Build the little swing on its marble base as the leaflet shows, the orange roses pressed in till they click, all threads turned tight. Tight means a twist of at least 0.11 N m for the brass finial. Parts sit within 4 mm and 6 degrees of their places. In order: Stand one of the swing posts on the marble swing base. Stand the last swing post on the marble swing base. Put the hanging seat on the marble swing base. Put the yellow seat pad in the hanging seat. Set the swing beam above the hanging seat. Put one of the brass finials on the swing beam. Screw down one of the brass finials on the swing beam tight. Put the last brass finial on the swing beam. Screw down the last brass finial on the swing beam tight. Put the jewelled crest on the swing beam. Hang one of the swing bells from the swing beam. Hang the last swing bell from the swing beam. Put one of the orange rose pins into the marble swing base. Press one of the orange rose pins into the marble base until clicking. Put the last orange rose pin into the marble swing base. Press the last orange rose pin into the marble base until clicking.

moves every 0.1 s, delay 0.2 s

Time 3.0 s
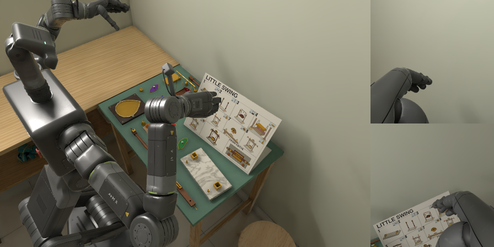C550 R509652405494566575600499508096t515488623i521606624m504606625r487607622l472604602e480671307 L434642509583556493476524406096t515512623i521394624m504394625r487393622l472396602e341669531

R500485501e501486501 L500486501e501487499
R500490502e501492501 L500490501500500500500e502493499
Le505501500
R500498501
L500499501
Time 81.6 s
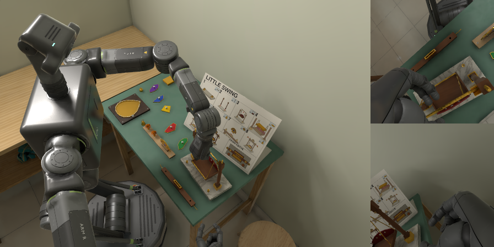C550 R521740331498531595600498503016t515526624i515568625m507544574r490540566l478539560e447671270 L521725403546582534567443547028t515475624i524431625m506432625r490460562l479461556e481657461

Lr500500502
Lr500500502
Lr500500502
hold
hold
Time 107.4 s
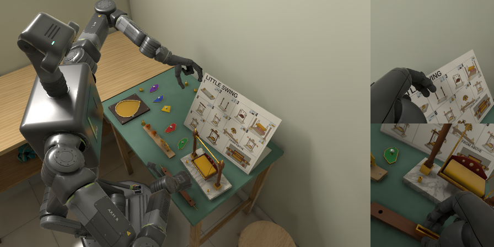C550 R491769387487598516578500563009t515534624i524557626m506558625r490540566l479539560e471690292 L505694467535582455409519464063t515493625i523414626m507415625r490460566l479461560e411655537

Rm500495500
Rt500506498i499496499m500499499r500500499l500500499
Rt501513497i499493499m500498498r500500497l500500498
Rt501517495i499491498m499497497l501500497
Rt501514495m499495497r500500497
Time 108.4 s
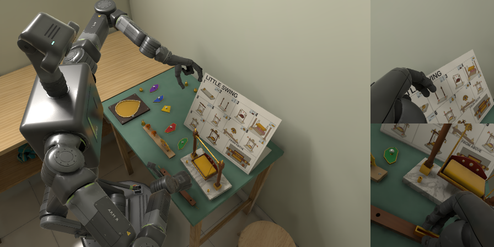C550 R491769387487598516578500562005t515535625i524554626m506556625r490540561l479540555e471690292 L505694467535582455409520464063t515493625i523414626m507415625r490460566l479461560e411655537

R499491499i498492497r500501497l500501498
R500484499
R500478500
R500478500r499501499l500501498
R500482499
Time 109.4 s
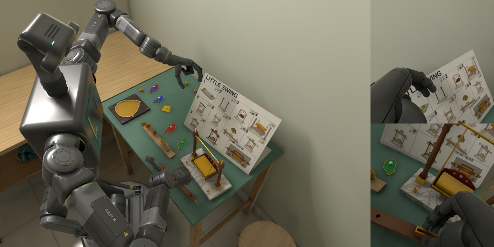C550 R491758387487598516578500563005t515535625i524554626m506556625r490542556l478541551e471684289 L505694467535582455409520464063t515493625i523414626m507415625r490460566l479461560e411655537

R497492498501501500500
R493483496501502500500
R490474494501503500500
R488468493t503514495r500501500l500501500
R490460494501503501500
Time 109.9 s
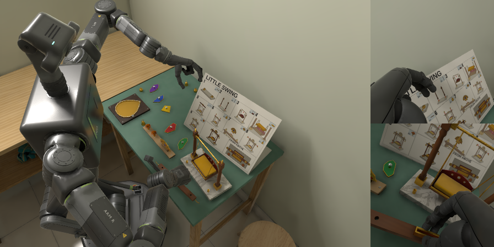C550 R489754386487598517579500561005t514535625i524554626m506556625r490542556l478541551e469682286 L505694467535582455409519464063t515493625i523414626m507415625r490460566l479461560e411655537

R495453496501504501500
R505450501501505501500e503474499
R515451507501504501500
R524454513501503501500
R532458516500503501500
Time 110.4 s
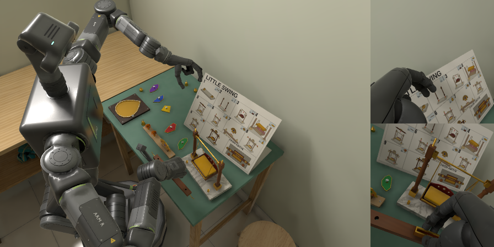C550 R489728385488597520584499555005t515535624i524554626m506556625r490543556l478542551e468670283 L505694467535582455409520464063t515493625i523414626m507415625r490460566l479461560e411655537

R536463518500503501500
R538467519501503500500
R537471518501503500500
R534474516501503500500e516485519
R531479515
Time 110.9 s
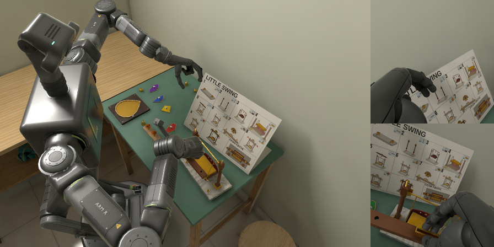C550 R508709395487597522587500550005t515535624i524554626m506556625r490543556l478542551e478661293 L505694467535582455409519464063t515493625i523414626m507415625r490460566l479461560e411655537

R527484513501501500500
R523493511501501500500
R518502508t504513496i498491496
R511508505500501500500
R505510502
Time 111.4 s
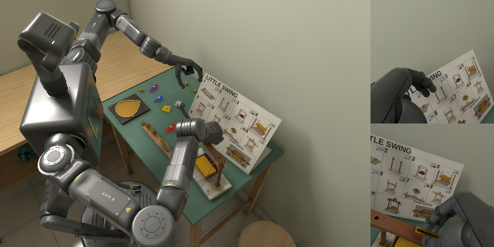C550 R521703402487597523588500548005t515535624i524554626m506556625r490543556l478542551e484657302 L505694467535582455409519464063t515493625i523414626m507415625r490460566l479461560e411655537

R501506500500501499500
hold
hold
hold
hold
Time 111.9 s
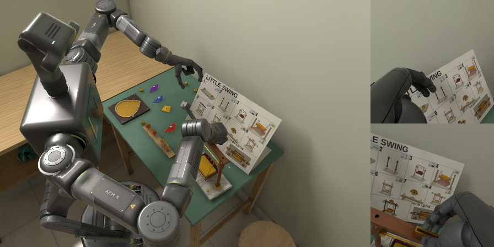C550 R523707403488597523588500547005t515535624i524554626m506556625r490543556l478542551e485659303 L505694467535582455409519464063t515493625i523414626m507415625r490460566l479461560e411655537

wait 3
R499499499
R499501499500499499500
R498503500
R498505500499499499500
R499505500
R499505500
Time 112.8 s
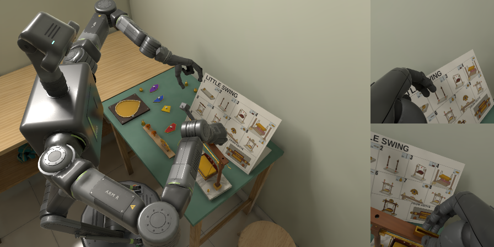C550 R523708403489597522588499548005t515535624i524554626m506556625r490543556l478542551e485660303 L505694467535582455409519464063t515493625i523414626m507415625r490460566l479461560e411655537

R499504499
R499504499
R499505499
R499505499
R499505499t503513496i498490496
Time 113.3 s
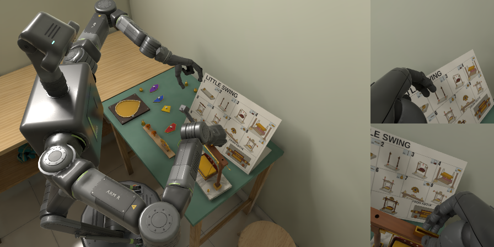C550 R523712403489597522588499548005t515535624i524554626m506556625r490543556l478542551e486661304 L505694467535582455409519464063t515493625i523414626m507415625r490460566l479461560e411655537

R499505499
R499505499
R499503499
R500502499
R500501499
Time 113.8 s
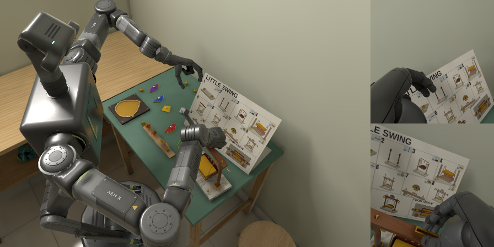C550 R523714403489597522588499548005t515535624i524554626m506556625r490543556l478542551e486663304 L505694467535582455409519464063t515493625i523414626m507415625r490460566l479461560e411655537

hold
R499500499
hold
Rt503512496m500496498
R499500499t501505499i499496499m500498500
R498499499t500499500i500501500m500501500
R498498499t500499500
Rt500499500i500502500m500502500
R499498499t500498500i500502500m500502500
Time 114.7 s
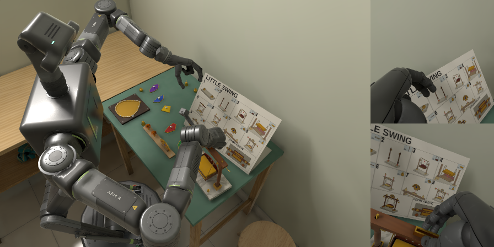C550 R522714403489597522588499548008t515533625i525555626m507557625r490543556l478542551e486663304 L505694467535582455409519464063t515493625i523414626m507415625r490460566l479461560e411655537

Rt500496500i500504500m500504500
Rt500494500i500509500m500507500r500498503l501498503
Rt500497500i499508500r500499503l501497504
Rr500498507l500499504
Rr500500504l500499502
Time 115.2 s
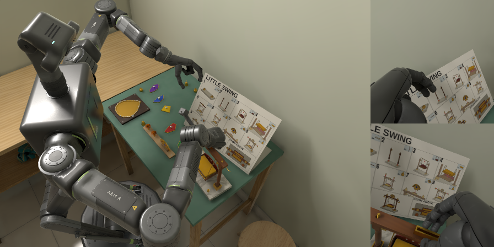C550 R522714403489597522588499548019t515528625i524562626m507563625r490542558l478541552e485663304 L505694467535582455409519464063t515493625i523414626m507415625r490460566l479461560e411655537

Rr500500504l500500502
Rr500500502 Lt500501500i500499500m500501500
Rr500500502l500500502 Lt500505501i498493501m499515494
Rr500500502 Lt500512500i495486500m498533478
Rr500500502l500500502 Lt500517499i494483499m499537461
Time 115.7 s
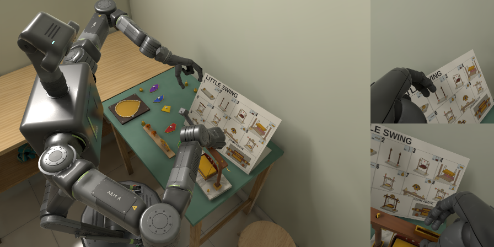C550 R522714403489597522588499548022t515528625i524565626m507565625r490541564l478540556e485663304 L505694467535582455409519464063t515493625i523414626m507415625r490460566l479461560e411655537

Rr500499501 Lt500514498i494488498m501526458
Rr500499501 Lt500509498i496494498m501510471
Rl501500501
Lm500500496
Lt500498501i500501500
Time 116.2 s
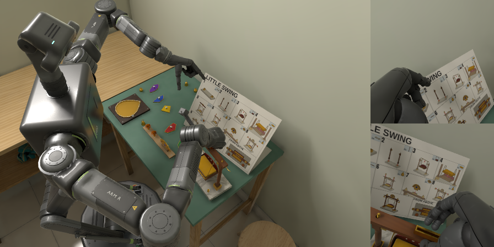C550 R522714403489597522588499548022t515528625i524565626m507565625r490540566l478540558e485663304 L505694467535582455409519464071t515512623i516395624m506456577r490460566l479461560e411655537

R500494498l500499501 L499501503500499500500t500489502i500506502
R501486496 L498505509501496501500t500484501i500511501
R501477493 L496509517502493502500t500488501i500515501
R501471490501501500500 L495512523503490502500t501492500i500512500
R500466485503504499500e489485486 L494516528504488503500i500511500
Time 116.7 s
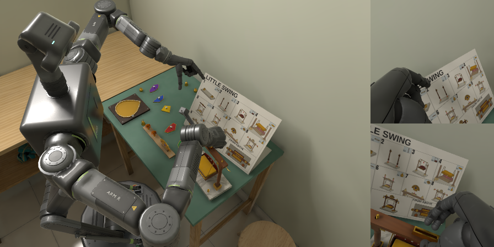C550 R523711402489597522588499548022t515528625i524565626m507565625r490540566l478539560e485660302 L505695470536583457410519461057t514502624i515403626m506456575r490460566l479461560e409656537

R499463477505508498500e483485478 L493519533504486505500t500499498i500513500
R496464471508511497500 L492521536504484505500t500493499i500512500
R495466467510514497500 L490522538505483505500t500489500i500511500e491504500
R494468466510515497500 L488523537505482506500t500489500i500505500e492503501
R494469467510514497500 L487523537504482506500t500489500i500504500e493504500
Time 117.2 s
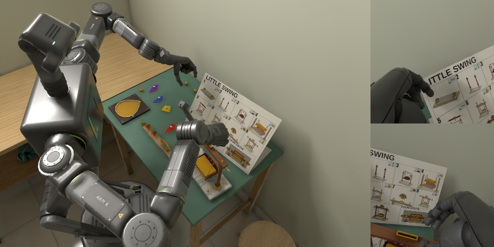C550 R523693391496595532593492536022t515528625i524565626m507565625r490540566l478539560e475655290 L502706488539588472421516441038t515492624i515423625m506456575r490460566l479461560e403660538

R495473470509513497500 L485524535503483507500t499500500i500503500m500500499e494505500
R496473472509513497500 L483523534503483507500t500497500i500509499m500500498r500499498l500499498e494503500
R496477475508512498500 L480524532503483507500t500498500i500501500m501500500r500499500l500499500
R496479478507510498500 L478524531502482507500i500501500
R497483482505508499500 L475524528501483507500t500497500i499496500m500500501r500500501l500500501
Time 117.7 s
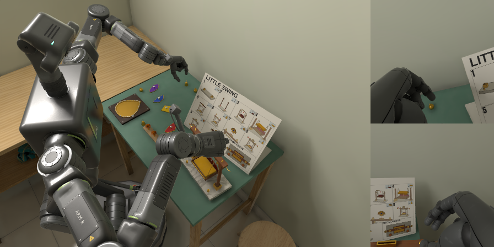C550 R521677376511587547598483509022t515528625i524565626m507565625r490540566l478539560e460654278 L493719508534593489442512419024t515483625i516431625m506456573r490460565l479461559e399662538

R498485484504507499500 L472523527501483507500t500498500
R498488488504506499500 L469523525501483507500
R498491491503504499500 L466524524501482507500
R499495494502502499500 L464524522500482507500
R500498497501501500500 L461524520499483507500
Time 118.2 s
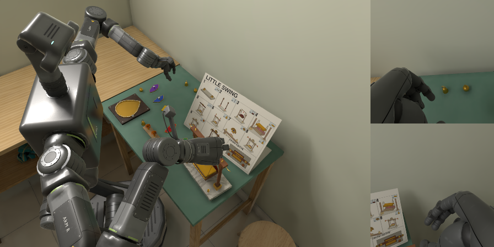C550 R520669368520582553598480493022t515528625i524565626m507565625r490540566l478539560e454655273 L478732522524597500469507405022t515479625i515428625m506456574r490459566l478460560e393664538

L460523518499483507500
L457523517499483508500
L459522516498484507500
L461520514498486506500
L465518511498487505500
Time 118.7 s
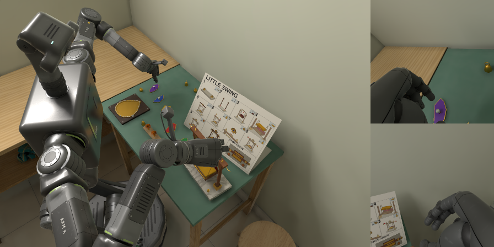C550 R519668367521582554598480492022t515528625i524565626m507565625r490540566l478539560e453655273 L455745533511599504500504400022t515479625i515428625m506456574r490459566l478460560e385666537

L470515509498489504500
L474513508498490504500
L478510506499492503500
L483507505499494502500
L487506504499496502500
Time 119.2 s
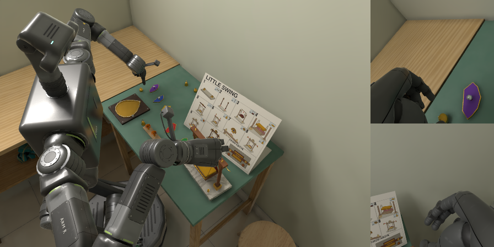C550 R519668367521582554598480492022t515528625i524565626m507565625r490540566l478539560e453655273 L438754538502600501521500402022t515479625i515428625m506456574r490459566l478460560e379665535

L492504502499497502500
hold
hold
hold
hold
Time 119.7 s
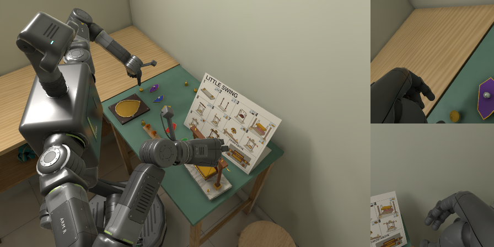C550 R519668367521582554598480492022t515528625i524565626m507565625r490540566l478539560e453655273 L433756539500600500527500404022t515479625i515428625m506456574r490459566l478460560e377665535

hold
R503500499 L503499498
hold
hold
R501500500
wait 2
L501506500e508498503
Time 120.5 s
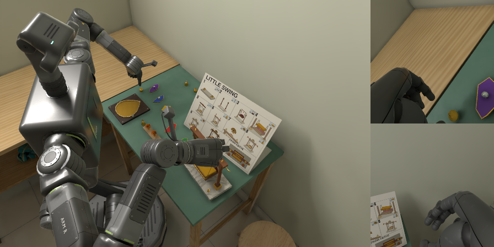C550 R520668367521582554598480492022t515528625i524565626m507565625r490540566l478539560e453655273 L433756539500600500527500404022t515479625i515428625m506456574r490459566l478460560e378665535

L501515500e516498505
L502522499
L502525499501500500500
L501523499
L500520499
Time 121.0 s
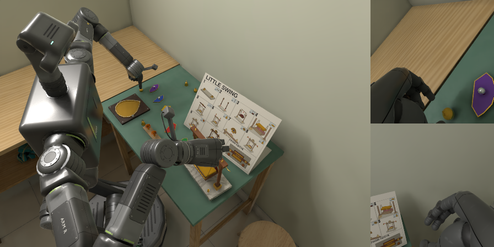C550 R520668367521582554598480492022t515528625i524565626m507565625r490540566l478539560e453655273 L434765539500600500527500404022t515479625i515428625m506456574r490459566l478460560e386665537

L501514500
L501510500
L500505499
hold
hold
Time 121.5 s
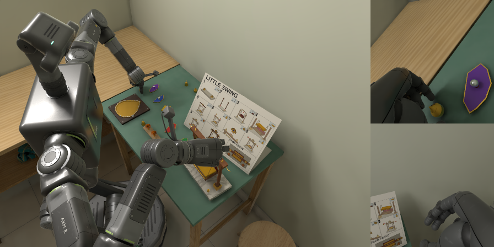C550 R520668367521582554598480492022t515528625i524565626m507565625r490540566l478539560e453655273 L434772539500600500527500404022t515479625i515428625m506456574r490459566l478460560e393667538

Lt500497500i500501500
Lt500494500i500504500
hold
Lt500495500i500504500
Lt500495500i500504500
Lt500495500i500504500
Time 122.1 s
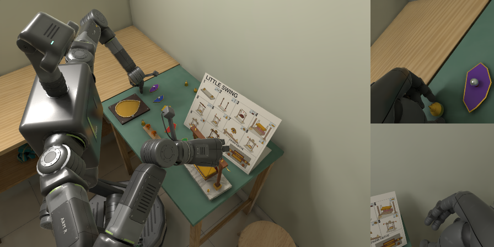C550 R520668367521582554598480492022t515528625i524565626m507565625r490540566l478539560e453655273 L434772539500600500527500404015t515473625i515431625m506456574r490459566l478460560e393667538

Lt500495500i500504500
Lt499495500i500504500
Lt499500500i500505500
Lt500495498i501505498l500500499
Lt502488496i502511496m500500497r500500497l500500498
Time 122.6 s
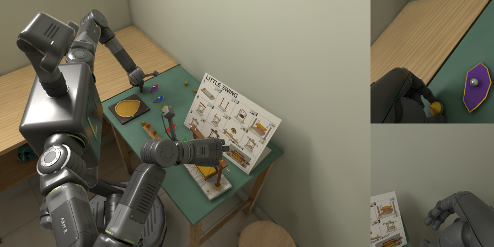C550 R520668367521582554598480492022t515528625i524565626m507565625r490540566l478539560e453655273 L434772539500600500527500404008t515469625i515435626m506456574r490459566l478460560e393667538

Lt503481494i503515495l501500497
Lm500500497r500500497
Lm500500497r500500497l501499498
Lt502485495m500500497l501500498
Lt501490497i500511497m500500497r500500497l500500498
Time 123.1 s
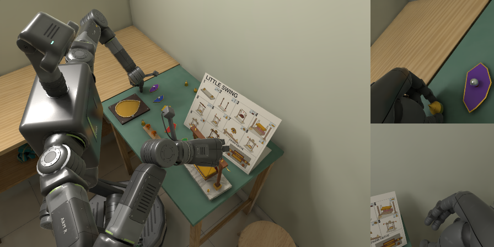C550 R520668367521582554598480492022t515528625i524565626m507565625r490540566l478539560e453655273 L434772539500600500527500404006t515467624i516436625m506456571r490459562l479460557e393667538

Lt501494498i499506498m500500497r500500497l500500498
Lm500500497l500500498
Li501506498m500500497r500499497l500499498
Lm500500497l500499498
hold
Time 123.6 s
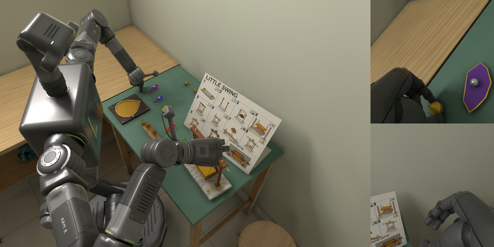C550 R520668367521582554598480492022t515528625i524565626m507565625r490540566l478539560e453655273 L434772539500600500527500404007t515468624i515435625m506456566r491459559l479460553e393667538

Lm500499499r499499499l500499499
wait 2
L501493500
L501486500
L500480500
L499478499
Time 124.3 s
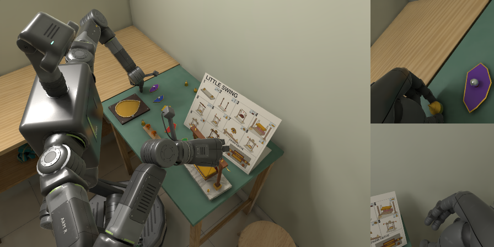C550 R520668367521582554598480492022t515528625i524565626m507565625r490540566l478539560e453655273 L434771539500600501527500404007t515467624i515435625m506455564r490458557l478458552e391667537

L500480499
L501484500
L501491500
L501497500499500500500
hold
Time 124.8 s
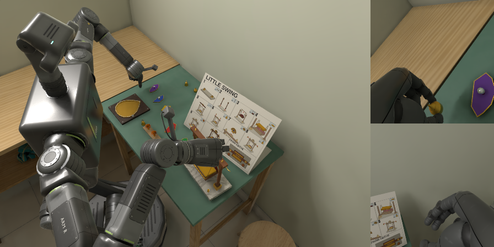C550 R520668367521582554598480492022t515528625i524565626m507565625r490540566l478539560e453655273 L434761539500600500527500404007t515467624i515435625m506455564r490458557l478458552e384665536

hold
L507497495501502500500
L515494491501504500500
L523491486500505500500
L529489482500507500500
